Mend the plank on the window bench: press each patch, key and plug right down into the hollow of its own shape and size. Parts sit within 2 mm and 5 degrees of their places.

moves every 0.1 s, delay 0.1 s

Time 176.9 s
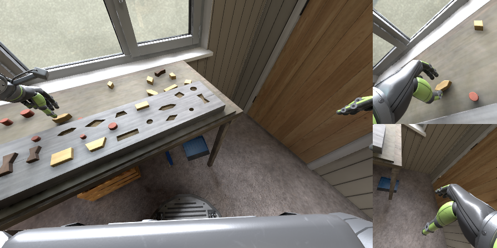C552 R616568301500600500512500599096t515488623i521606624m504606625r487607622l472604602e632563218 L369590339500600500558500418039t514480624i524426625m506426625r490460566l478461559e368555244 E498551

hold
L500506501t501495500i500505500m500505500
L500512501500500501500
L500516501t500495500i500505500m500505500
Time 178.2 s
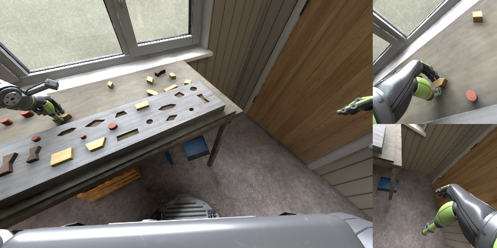C552 R616568301500600500512500599096t515488623i521606624m504606625r487607622l472604602e632563218 L369599339500600500558500418018t515471625i524438625m506438626r490460566l478461559e367556243 E498551

L500488501t503471489r500500497
L501477500t503472489i498515495m499515494r500500497l500500498
L503468498m500514494l500499498
L510464491t503471488r500500497l501499498
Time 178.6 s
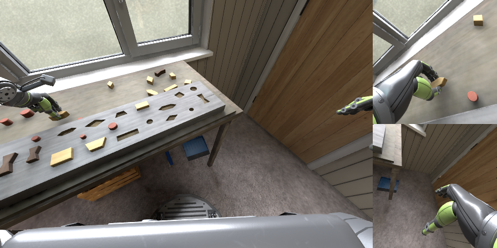C552 R616568301500600500512500599096t515488623i521606624m504606625r487607622l472604602e632563218 L369593339500600500558500418016t515469624i523438625m505438625r490460562l479460556e367556244 E498551

L518467483r500499497l500499498
L529479473
L537492465r500499498l500500498
L538501464499501499500
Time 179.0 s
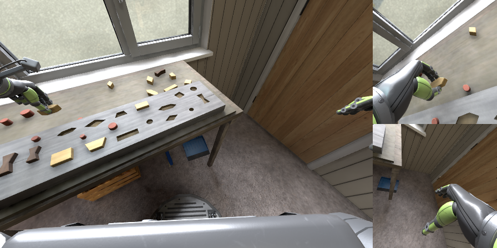C552 R616568301500600500512500599096t515488623i521606624m504606625r487607622l472604602e632563218 L377580331499600500558501418016t515469624i524438625m506438625r490460559l479459553e367553241 E498551

L534506468499501499500
L524511478r500499499l500499499
L514513488
L506511496
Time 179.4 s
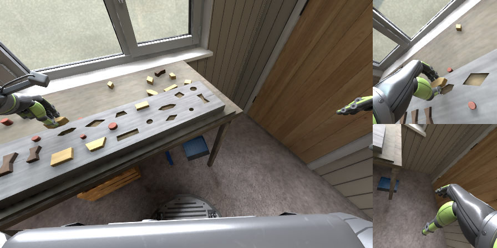C552 R616568301500600500512500599096t515488623i521606624m504606625r487607622l472604602e632563218 L391582318499600500557500418016t515469624i524438625m506438625r490459557l479459552e367550232 E498551

L501507500r499499499
L500504501
hold
hold
